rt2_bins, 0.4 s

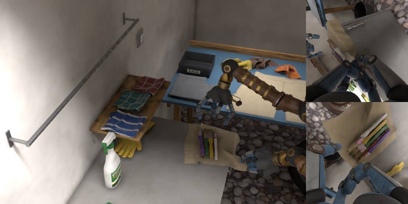R 491 -312 997, 18 28 -94, 93 27 26, 115, tips 0 -75 179, -26 0 109, 0 60 179, 17 0 140. L 290 -127 928, 69 -33 -64, -70 -11 -71, 0, tips 0 8 177, -27 0 110, -1 -10 178, 15 0 140. Base. Camera 279 1205 2206, 26 -76 -59, -95 -32 -1

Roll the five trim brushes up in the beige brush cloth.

0 160 137 125 135 129 120 105 128 128 128 128 128 128 128 128 128 128 128 128 125 125 126 128 127 131 255 128 128 128 128 128 128 128 128 128 128 128 128 128 128 128
